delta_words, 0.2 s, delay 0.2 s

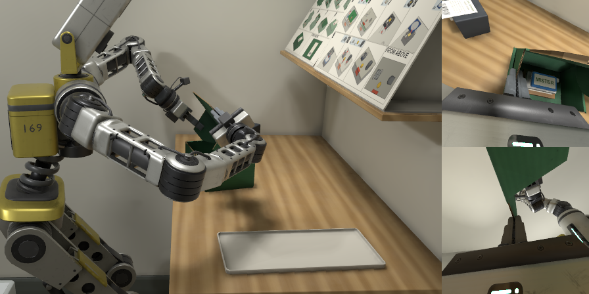R -1 337 1332, -45 -21 87, -76 59 -25, 2. L -57 434 1536, 71 66 24, 34 -1 -94, 2. Base. Camera 1356, 1 31 95, 100 -3 0

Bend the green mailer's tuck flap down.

R down 1 tipaway 0 close 2 L right 0 tipaway 0 open 15 B500500500
